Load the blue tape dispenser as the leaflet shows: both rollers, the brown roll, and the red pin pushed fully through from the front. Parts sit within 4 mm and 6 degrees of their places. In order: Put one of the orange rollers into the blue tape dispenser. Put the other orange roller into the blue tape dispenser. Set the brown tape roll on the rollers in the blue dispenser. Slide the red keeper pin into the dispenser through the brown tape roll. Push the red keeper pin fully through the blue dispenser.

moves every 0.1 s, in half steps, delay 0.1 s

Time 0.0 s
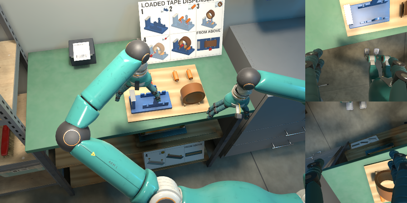C557 R583724384500600500400500505126t500425646i512574647m488574647e655678367 L496701387500600500600500495126t500575645i512426647m488426647e452671332

hold
B503502504
B509507516
B517513532
B525520547
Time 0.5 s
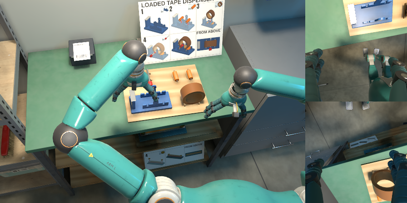C557 R575724387500600500400500500126t500425646i512574647m488574647e648678374 L488701386500600500600500500126t500575645i512426647m488426647e447671330

B532525558
B536529565
B537531569
B536530569
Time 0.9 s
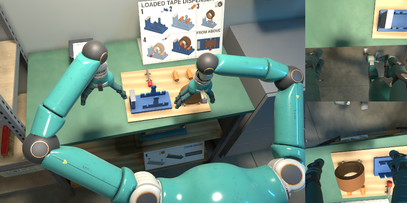C557 R541724401500600500402500481126t500425646i512574647m488574647e616678402 L456702384500600500598500519126t500575645i512426647m488426647e426671320

B535528566
B530524557
B524520546
B517514532
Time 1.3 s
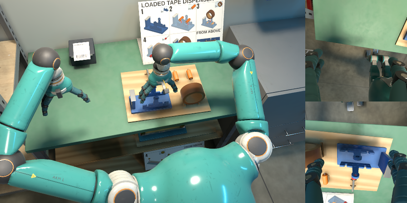C557 R508724407500600500407500464126t500425646i512574647m488574647e581678421 L427702375501600500593499536126t500575645i512426647m488426647e410671307

B509507516
hold
hold
hold
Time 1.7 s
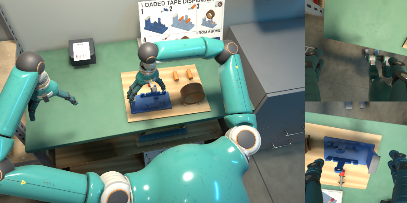C557 R503724407500600500408500461126t500425646i512574647m488574647e576678423 L423701373500600500592499539126t500575645i512426647m488426647e407671304

hold
hold
hold
hold
R516500523500502500500t500505500i500495500m500495500
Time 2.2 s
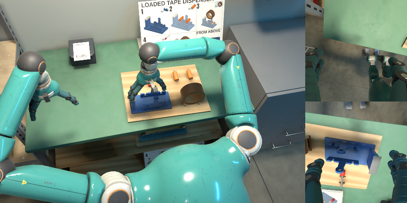C557 R503724407500600500408500461126t500425646i512574647m488574647e576678423 L423701373500600500592500539126t500575645i512426647m488426647e407671304

R534500547500506500500t500512500i500488500m500488500
R550502566500510500500t500511500i500489500m500489500
R559502575500510500500t500510499i500490499m500490499
R561500579500512500500t500507500i500489500m500489500
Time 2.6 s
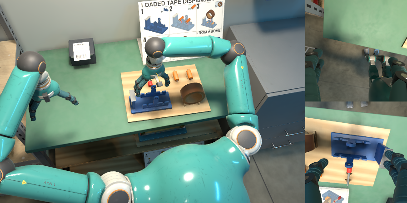C557 R511724418500600500406500466108t500437646i512562647m488562647e587681425 L423701373500600500592499539126t500575645i512426647m488426647e407671304

R561500581500512500500t500506500i500489500m500489500e558506499
R561502581502510500500t500505500i500488500m500488500e554502495
R561502583502510500500t500506500i500489500m500489500
R561506581500512498500t500507500i500489500m500489500
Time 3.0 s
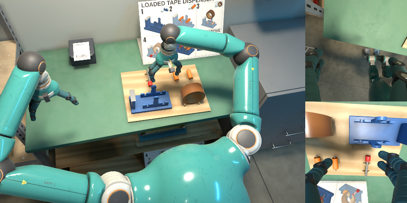C557 R524725436499600500404499474087t500444646i512548647m488548647e599683425 L423702373500600500592499539126t500575645i512426647m488426647e407671304

R559514577500512500500t500508500i500488500m500488500
R550540566500508500500t500509500i500488500m500488500
R539562553502504500500t500509500i500488500m500488500
R523572532t500509500i500488500m500488500
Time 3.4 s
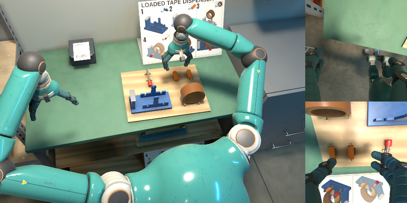C557 R536731452499600500402499481063t500454646i512535647m488535647e605688425 L423701373500600500592499539126t500575645i512426647m488426647e407671304

R509564513t500509500i500495500m500495500e510522503
R500536502t500512500i500495500m500495500e502508502
R500510498t500512500
R500500498500502500500t500502500
